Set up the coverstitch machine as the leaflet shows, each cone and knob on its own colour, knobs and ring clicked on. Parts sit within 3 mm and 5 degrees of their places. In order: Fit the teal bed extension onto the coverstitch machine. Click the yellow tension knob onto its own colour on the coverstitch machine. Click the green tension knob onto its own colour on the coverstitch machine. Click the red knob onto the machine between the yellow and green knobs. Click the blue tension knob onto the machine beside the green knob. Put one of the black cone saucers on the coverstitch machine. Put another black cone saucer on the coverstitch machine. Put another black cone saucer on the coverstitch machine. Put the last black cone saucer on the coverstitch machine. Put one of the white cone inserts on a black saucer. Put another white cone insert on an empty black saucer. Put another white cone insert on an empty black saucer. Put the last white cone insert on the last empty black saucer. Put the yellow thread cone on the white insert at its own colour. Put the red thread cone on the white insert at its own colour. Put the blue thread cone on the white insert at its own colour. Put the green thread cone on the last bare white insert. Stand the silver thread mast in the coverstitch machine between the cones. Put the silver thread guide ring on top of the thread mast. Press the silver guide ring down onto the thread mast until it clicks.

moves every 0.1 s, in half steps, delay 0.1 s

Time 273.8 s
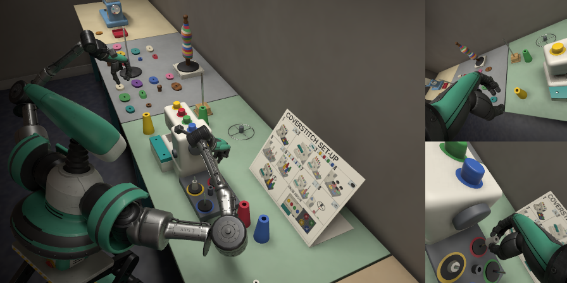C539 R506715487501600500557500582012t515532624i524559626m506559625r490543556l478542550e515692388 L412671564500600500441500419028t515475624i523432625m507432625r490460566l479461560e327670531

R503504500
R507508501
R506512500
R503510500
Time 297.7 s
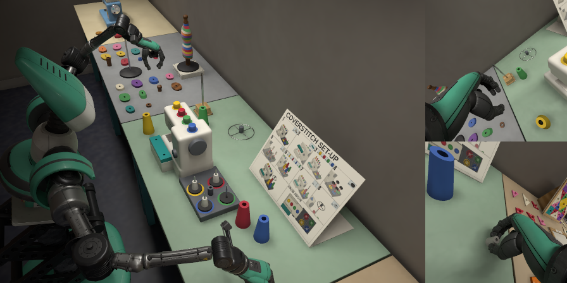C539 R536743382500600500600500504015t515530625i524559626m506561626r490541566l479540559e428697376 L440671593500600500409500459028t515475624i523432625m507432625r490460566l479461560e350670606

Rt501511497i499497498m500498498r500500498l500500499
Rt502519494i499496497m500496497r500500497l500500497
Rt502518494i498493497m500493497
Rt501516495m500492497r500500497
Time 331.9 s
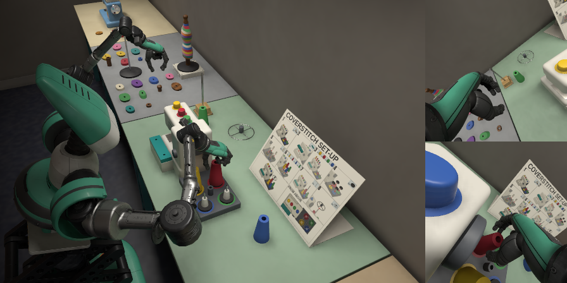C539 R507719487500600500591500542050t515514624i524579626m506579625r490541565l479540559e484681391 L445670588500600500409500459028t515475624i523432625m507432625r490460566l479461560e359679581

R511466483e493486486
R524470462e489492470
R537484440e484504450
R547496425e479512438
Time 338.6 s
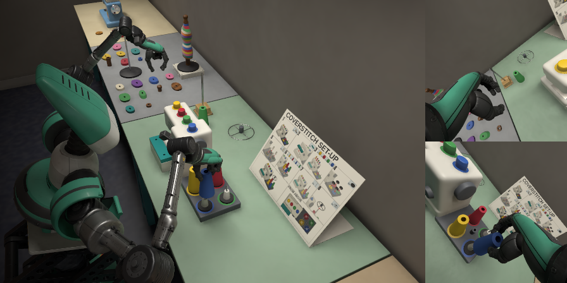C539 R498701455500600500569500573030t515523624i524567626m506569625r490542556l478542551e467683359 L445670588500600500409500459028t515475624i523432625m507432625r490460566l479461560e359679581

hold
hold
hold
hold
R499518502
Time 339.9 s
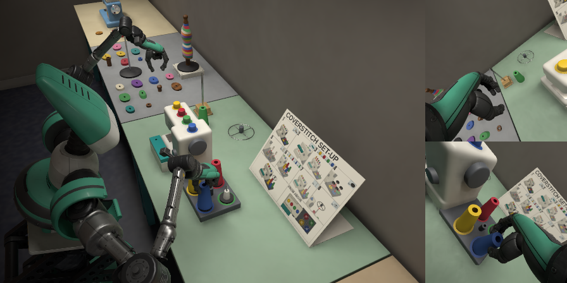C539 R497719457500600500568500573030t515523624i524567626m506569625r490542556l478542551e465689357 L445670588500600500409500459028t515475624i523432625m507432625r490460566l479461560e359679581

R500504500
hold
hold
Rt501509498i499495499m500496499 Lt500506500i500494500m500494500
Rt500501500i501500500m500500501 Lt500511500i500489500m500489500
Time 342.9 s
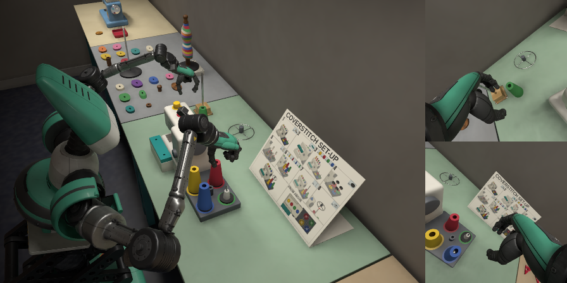C539 R514679449499600501586500551045t515517624i524577626m506577625r490541566l479540559e471675367 L478702589500600500409500459050t515486624i523421625m507421625r490460566l479461560e375682582

R527458486498514499500 L556552502
R519472490501510498500 L543542502501498498500
L536532501
R501498498 L523520501e519498495
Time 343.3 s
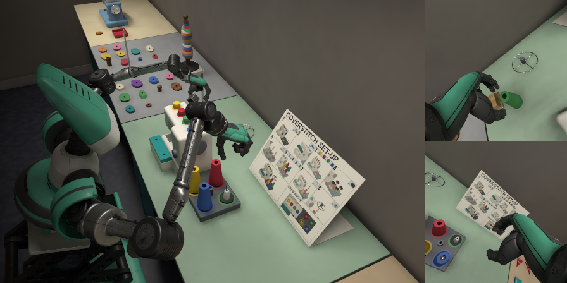C539 R519671447500600500590500543045t515517624i524577626m506577625r490541566l479540559e472671372 L489712590500600500409500459050t515486624i523421625m507421625r490460566l479461560e384684580

L510508501500500500500
hold
hold
L500500500
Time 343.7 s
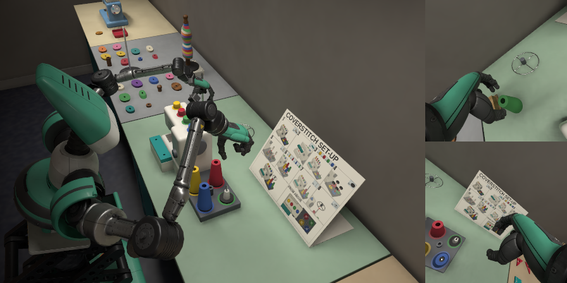C539 R520670446500600500591500541045t515517624i524577626m506577625r490541566l479540559e472671371 L493715590500600500409500458050t515486624i523421625m507421625r490460566l479461560e387684580

L500502500
L500518503
L500534506
L500546506
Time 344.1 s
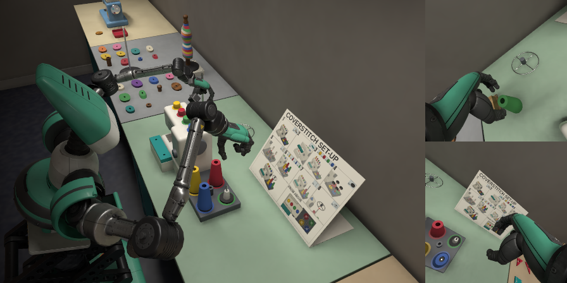C539 R520670446500600500591500541045t515517624i524577626m506577625r490541566l479540559e472671371 L493716590500600500409500458050t515486624i523421625m507421625r490460566l479461560e387685580

R500498500 L502546504
L500540500
L498530499
L498516499
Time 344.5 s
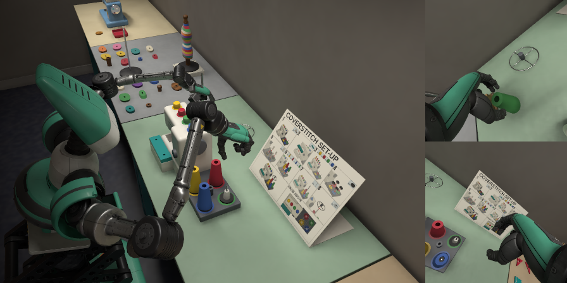C539 R520670446500600500591500541045t515517624i524577626m506577625r490541566l479540559e472671371 L494725591500600500409500458050t515486624i523421625m507421625r490460566l479461560e386688580

L499506502
hold
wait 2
Lt500493500i500505500m500505500
hold
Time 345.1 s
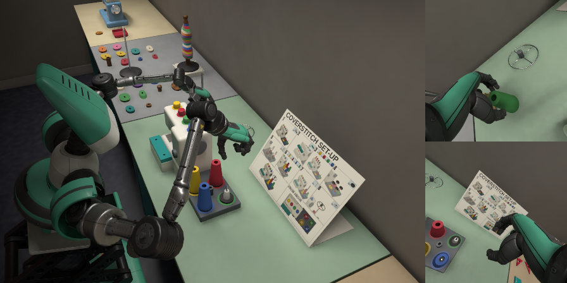C539 R520670446500600500591500541045t515517624i524577626m506577625r490541566l479540559e472671371 L493728591500600500409500458050t515486624i523421625m507421625r490460566l479461560e386689581

Lm500505500
Lt500495500i500504500m500505500
Lt500496500i500504500m500505500
Lt500496500i500504500m500505500
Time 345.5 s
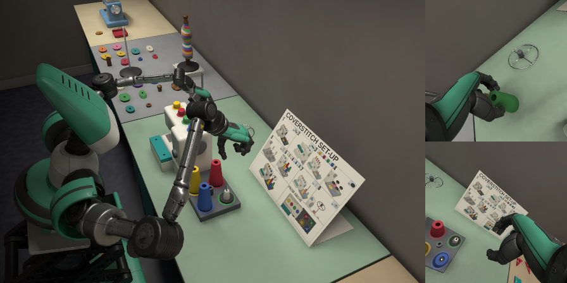C539 R520670446500600500591500541045t515517624i524577626m506577625r490541566l479540559e472671371 L493728591500600500409500458038t515479625i523426625m507426625r490460566l479461560e386689581

Lt500501500i500504500m499500500
Lt500501500i500504501m500499500
Lt500498499i500499500m500501499
Lt501490498i500501499m500505499r500500499l500500499
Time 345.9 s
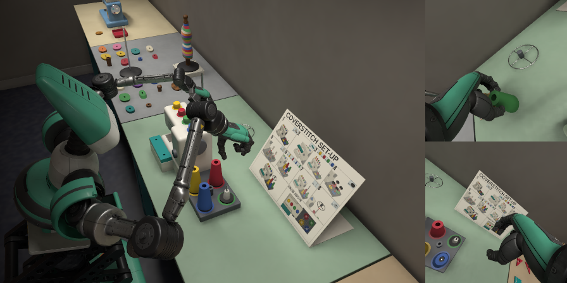C539 R520670446500600500591500541045t515517624i524577626m506577625r490541566l479540559e472671371 L493728591500600500409500458035t515479625i524430625m506428625r490460566l479461560e386689581

Lt501485497i499504499m500507499r500500497l500500497
Lt501488498m500506499l501500497
Lt500488498i499505499m500507498r500500497
Lr500500497l501499497
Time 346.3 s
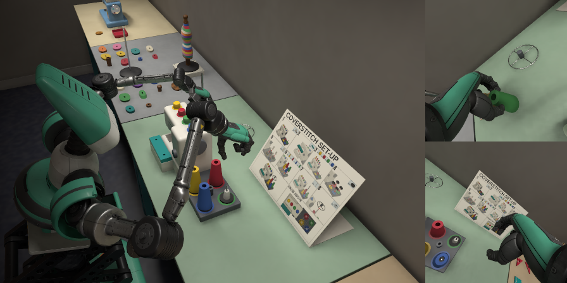C539 R520670446500600500591500541045t515517624i524577626m506577625r490541566l479540559e472671371 L493728591500600500409500458031t516476624i523430625m506429626r490460564l479461558e386689581

L500500500i500505499
Lt500487497i500505499r500500497
Lr500500497l500500498
R500500497 L500496500t501486497l500500498
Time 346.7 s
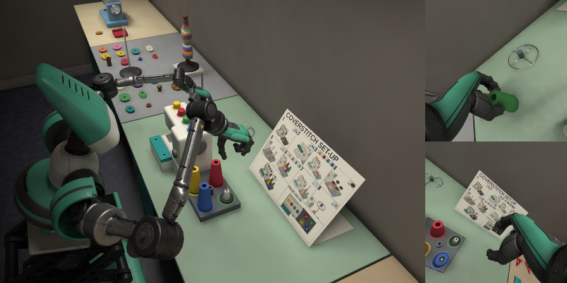C539 R520670446500600500591500541045t515517624i524577626m506577625r490541566l479540559e472671371 L493728591500600500409500458031t515476624i524430625m507429625r491460561l479460555e386689581

R501500480 L500476500i499506499m499507498r499499497l500500498
R504500461 L501452496l500499498
R506498440 L505432481500502500500t501485496m500508497e511472493
R505498429 L514426462500504500500r500499499l500499499
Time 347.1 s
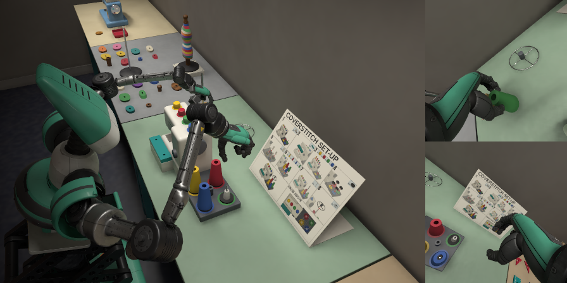C539 R521670443500600500591500541045t515517624i524577626m506577625r490541566l479540559e471672369 L494724591500600500409500458031t515476624i524430625m506429625r490460557l479460552e386688580

R506498419 L524430437500506500500t501483496i499507498m500509497r500498499l500499499
R507500417 L532440415500508500500
R509500424 L538454399500508500500t501484496
R509500434 L542462394500508500500e549470473
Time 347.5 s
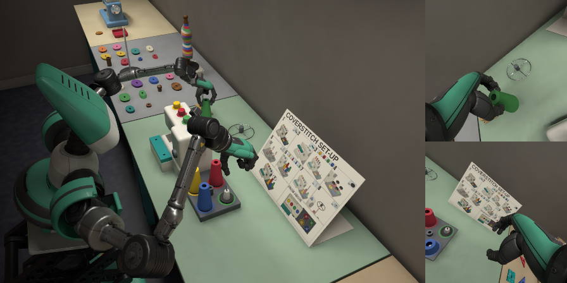C539 R522670427500600501591499541045t515517624i524577626m506577625r490541566l479540559e466676361 L498710580500600500408500462031t515476624i523430625m506429625r490458556l478459551e392682578

R505498447 L542470391500510500500
R504498459 L542474391500510500500
R501498477 L542478391500510500500
L540478393500510500500
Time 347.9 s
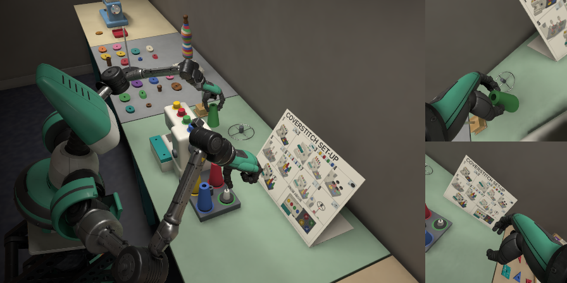C539 R523670417500600501591500541045t515517624i524577626m506577625r490541566l479540559e463679357 L505705561500600500406500467031t515476624i523430625m506429625r490458556l478458551e403677572

L540480390500510500500e553478453
L540482390498510499500e554478449
Re496494499 L539482389500510497500e552480442
L539488389500510500500e556486437
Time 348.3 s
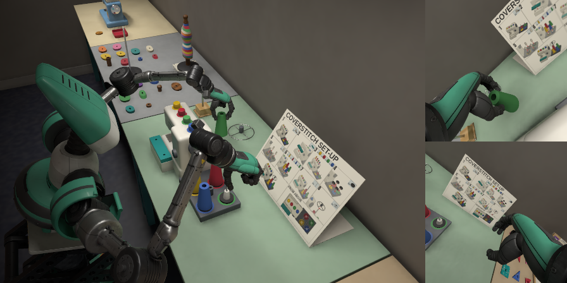C539 R524670415500600501591500541045t515517624i524577626m506577625r490541566l479540559e463679357 L515700536500600500403500475031t515476624i523430625m506429625r490458556l478458551e414673562

L537484388500510500500e552486432
L533490386500510500500e549490429
L528492385500508497500e544492430
L524494384500508497500e539490428
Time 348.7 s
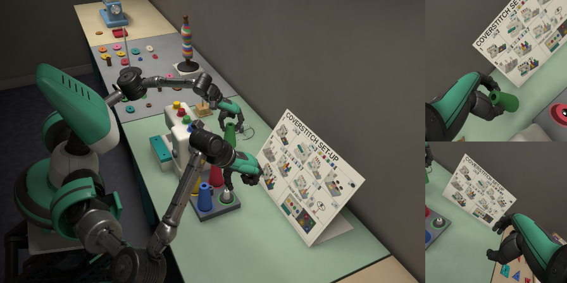C539 R524670415500600500591500541045t515517624i524577626m506577625r490541566l479540559e462679356 L522698513499600500402499481031t515476624i523430625m506429625r490458556l478458551e425670549

L514498384498510499500
L504500383500510500500
L490504387500510500500
L477504394500510500500
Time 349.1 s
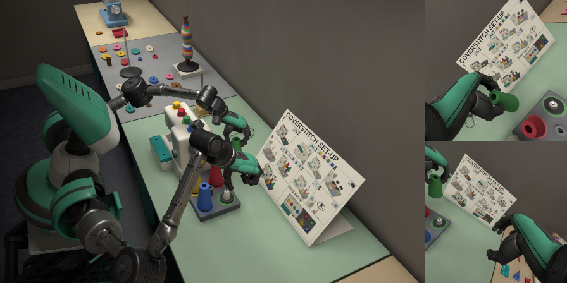C539 R524670415500600500591500541045t515517624i524577626m506577625r490541566l479540559e462679356 L525698489500600500401500488031t515476624i523430625m506429625r490458556l478458551e432669534

L469504409498510499500e506488468
L469504425498508499500e502492479
L472504443498506499500e503494484
L478504458500504500500
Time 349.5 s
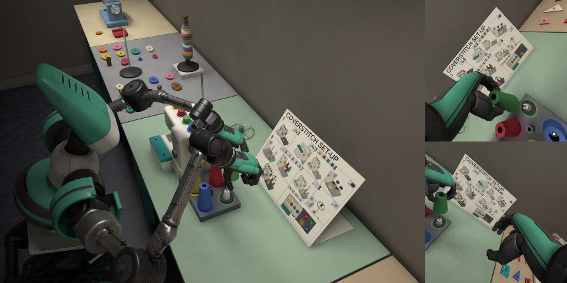C539 R524670415500600501591500541045t515517624i524577626m506577625r490541566l479540559e462679356 L521699472500600500400500494031t515476624i523430625m506429625r490458556l478458551e434668527

R500498500 L488500477
hold
hold
hold
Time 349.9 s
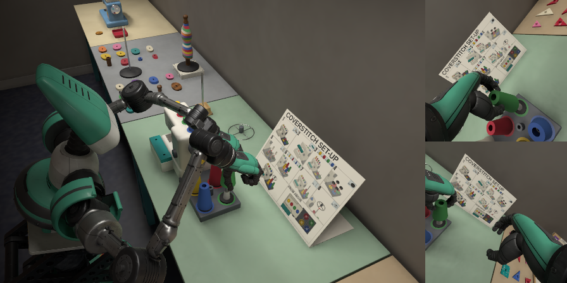C539 R524670415500600501591500541045t515517624i524577626m506577625r490541566l479540559e462679356 L517700464500600500400500496031t515476624i523430625m506429625r490458556l478458551e434668525

hold
hold
L496516499
L491536498
L493556499
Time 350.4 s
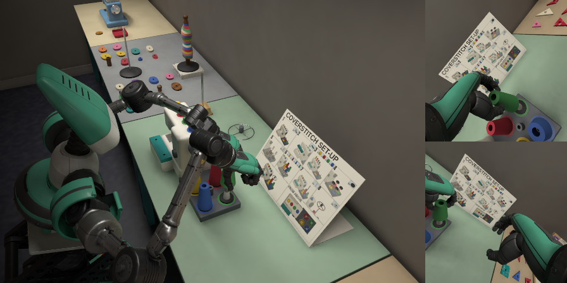C539 R524670415500600501591500541045t515517624i524577626m506577625r490541566l479540559e462679356 L517700464500600500400500496031t515476624i523430625m506429625r490458556l478458551e434668525

L497562500
L498562499e505520509
L498554499t500484496r500499500
L497538500
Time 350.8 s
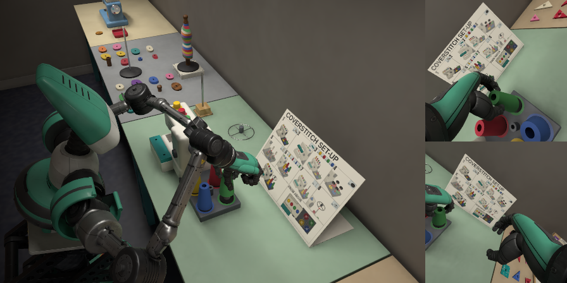C539 R524670415500600501591500541045t515517624i524577626m506577625r490541566l479540559e462679356 L516713464500600500400500496031t515476624i523430625m506429625r490458556l478458551e436673528

L497526500
L500512500
hold
hold
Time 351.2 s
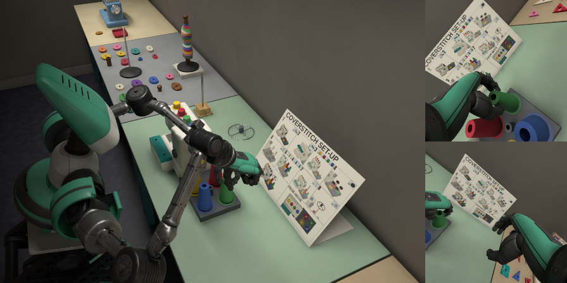C539 R524670415500600501591500541045t515517624i524577626m506577625r490541566l479540559e462679356 L516719464500600500400500496031t515476624i523430625m506429625r490457556l478458551e436675529

hold
Lt500492498i500504499m500505498
Lt500499500i500501500m500501500
Lt500501500i500499500m500499500
Lt500501500i500498500m500498500
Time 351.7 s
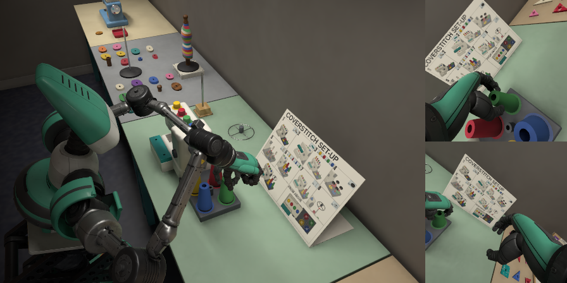C539 R524670415500600501591500541045t515517624i524577626m506577625r490541566l479540559e462679356 L516719464500600500400500496032t515477624i524430625m506429625r490457556l478458551e436675529

Lt500501500i500497500m500497500
Lt500502500i500497500m500497500
Lt500506500i500495500m500495500r500502503l500500502
Lt500505500m500497500r500503504l500501503
Lr500502507l501502506
hold
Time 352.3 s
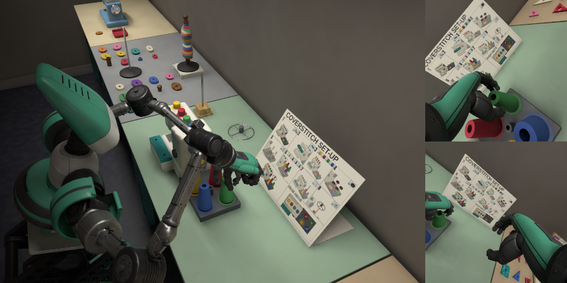C539 R524670415500600501591500541045t515517624i524577626m506577625r490541566l479540559e462679356 L516719464500600500400500496043t515482624i524424625m506423625r490459558l478459552e436675529

Lr500500504l500500503
Lr500500502l500500502
L500496500r500500502l500500502
Lr500500502l501501502
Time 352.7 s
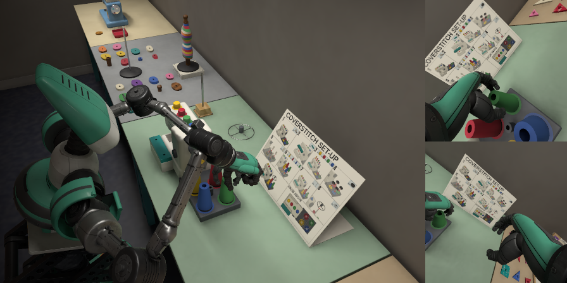C539 R524670415500600501591500541045t515517624i524577626m506577625r490541566l479540559e462679356 L516719464500600500400500496045t515483624i524423625m506423625r490460564l478460558e436675529

L499484502l500500501
L499468502l500500501
L498448506
L496434515500498500500
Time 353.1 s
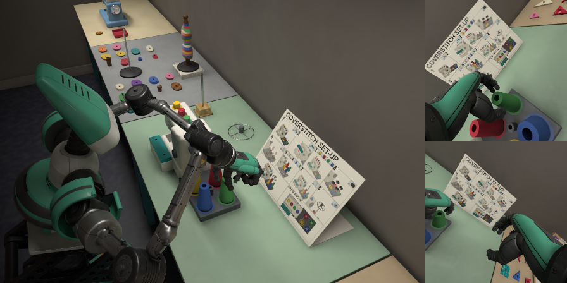C539 R524670415500600501591500541045t515517624i524577626m506577625r490541566l479540559e462679356 L516716464500600500400500496045t515483624i524423625m506423625r490460566l479461559e436674529

L494424535501496498500e484464513
L491418555501492498500e477462525
L487420575500488497500e471466541
L485432586500486494500e469478552
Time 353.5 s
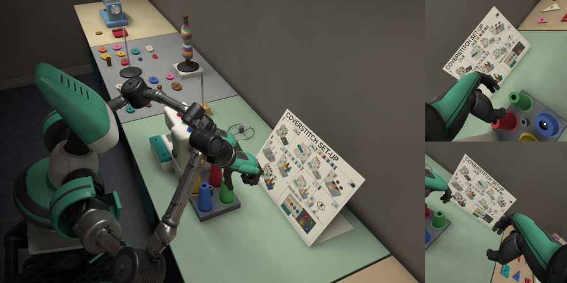C539 R524670415500600501591499541045t515517624i524577626m506577625r490541566l479540559e462678356 L515701470501600500400501493045t515483624i524423625m506423625r490460566l478461560e433667531

L484436594501486493500e461472556
L481444597502486494500
L482450600502484494500
L482458602502484494500
